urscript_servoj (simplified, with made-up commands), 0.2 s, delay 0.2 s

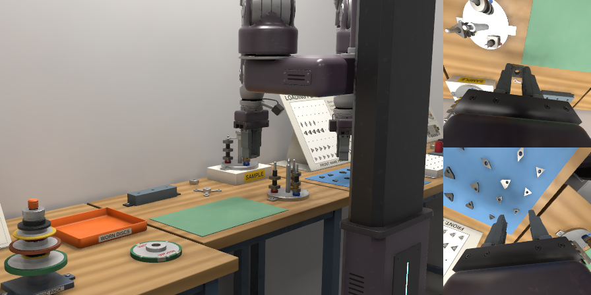R joints 49 42 54 88 -4 -4 -87, 244 -401 90, 1 0 -100, -67 74 0, 48. L joints -42 50 26 99 -4 5 43, 316 -43 135, 1 0 -100, 4 100 0, 25. Torso joints 947. Base. Camera -811 1201 446, 70 -70 -17, -71 -71 0
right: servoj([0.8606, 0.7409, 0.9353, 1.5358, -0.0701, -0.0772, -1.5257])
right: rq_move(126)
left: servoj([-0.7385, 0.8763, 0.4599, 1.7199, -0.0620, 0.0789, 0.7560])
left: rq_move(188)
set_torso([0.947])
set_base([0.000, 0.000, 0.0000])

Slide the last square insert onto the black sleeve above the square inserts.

right: servoj([0.8585, 0.7401, 0.9356, 1.5366, -0.0689, -0.0774, -1.5248])
left: servoj([-0.9000, 0.8739, 0.4140, 1.6596, 0.0119, 0.1861, 0.8785])
left: rq_move(254)
